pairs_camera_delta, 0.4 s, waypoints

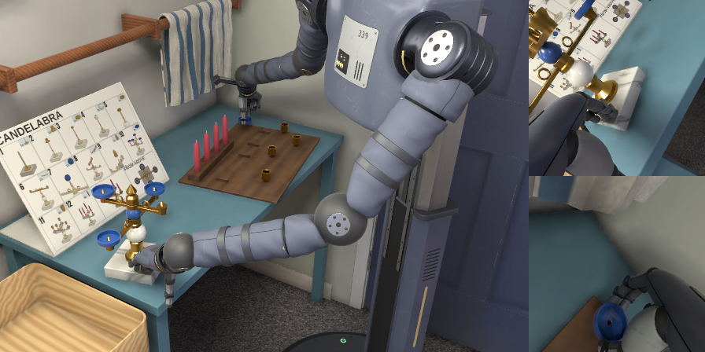R -69 -208 2065, -3 87 49, 11 -48 87, 45, tips 15 14 125, 24 74 125, 6 74 125, -10 40 61, -21 40 55. L -237 239 1288, -20 80 56, 51 58 -64, 96, tips 15 12 123, 21 -100 126, 4 -106 125, -13 -107 122, -28 -104 102. Base. Camera 882, 3 -87 -49

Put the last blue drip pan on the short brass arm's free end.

R: position x=-18 y=-43 z=-79 rotation rx=+0.4 ry=-8.4 rz=-4.8 grip=-15 thumb thumb_x=+0 thumb_y=+12 thumb_z=-2 index index_x=-1 index_y=-6 index_z=-1 middle middle_x=+0 middle_y=-6 middle_z=-1 ring ring_x=+0 ring_y=+0 ring_z=-3 little little_x=+0 little_y=+1 little_z=-2 | L: position x=+2 y=+4 z=+0 rotation rx=-0.6 ry=+0.3 rz=-0.4 grip=-1 thumb thumb_x=+0 thumb_y=+0 thumb_z=+0 index index_x=+1 index_y=+7 index_z=+1 middle middle_x=+0 middle_y=+0 middle_z=+1 | base forward=+0 left=+0 turn_left=+0.0
